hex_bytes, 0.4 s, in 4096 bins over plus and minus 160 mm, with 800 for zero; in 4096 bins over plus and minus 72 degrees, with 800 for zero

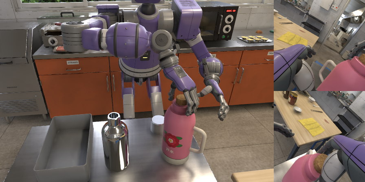R 155 385 572, 0 100 1, 63 1 -78, 82, tips 15 -2 124, 21 95 125, 4 95 125, -13 95 122. L 256 449 643, -72 47 -51, -58 0 82, 96, tips 15 30 112, 21 -123 112, 4 -124 113, -12 -125 110. Base. Camera 633, 0 50 86, 100 0 0

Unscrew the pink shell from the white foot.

7F68008007FB806D1D244800800800800800800800800800800800800800800800800800800000800800800800800800800800800800800800800800800
